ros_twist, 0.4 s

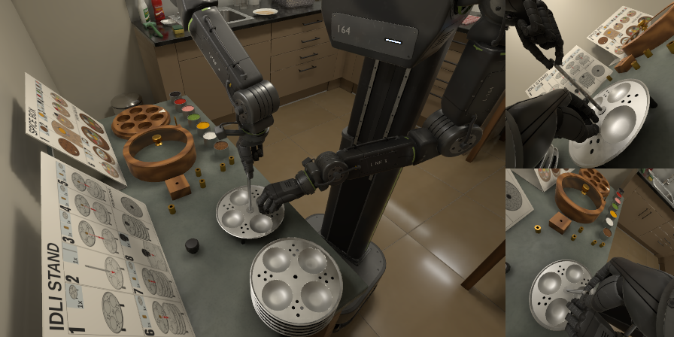R 413 -82 168, 17 33 -93, -41 -83 -37, 0, tips 12 31 105, 13 48 105, 5 37 60, -9 34 53, -18 33 48. L 390 -46 44, 38 -21 -90, -79 44 -43, 0, tips 13 -34 104, 20 -46 105, 5 -47 106, -8 -34 56, -18 -33 50. Base. Camera 746 297 632, -50 -55 -67, -72 69 -2

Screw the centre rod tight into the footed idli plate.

right_twist: {linear: {x: -0.001, y: 0.002, z: 0.000}, angular: {x: 0.00, y: -0.01, z: -2.07}}
right_gripper: {position: 0.000}
right_thumb: {thumb_x: 0.001, thumb_y: 0.003, thumb_z: 0.001}
right_index: {index_x: 0.000, index_y: 0.000, index_z: 0.000}
right_middle: {middle_x: 0.000, middle_y: 0.001, middle_z: -0.010}
right_ring: {ring_x: 0.000, ring_y: 0.000, ring_z: -0.003}
right_little: {little_x: -0.001, little_y: 0.000, little_z: -0.005}
left_twist: {linear: {x: 0.000, y: 0.000, z: 0.000}, angular: {x: 0.00, y: 0.00, z: 0.00}}
left_gripper: {position: 0.019}
left_thumb: {thumb_x: 0.000, thumb_y: 0.000, thumb_z: 0.000}
left_index: {index_x: 0.000, index_y: 0.000, index_z: 0.000}
left_middle: {middle_x: 0.000, middle_y: 0.000, middle_z: 0.000}
left_ring: {ring_x: 0.000, ring_y: 0.000, ring_z: 0.000}
left_little: {little_x: 0.000, little_y: 0.000, little_z: 0.000}
cmd_vel: {linear: {x: 0.000, y: 0.000}, angular: {z: 0.000}}
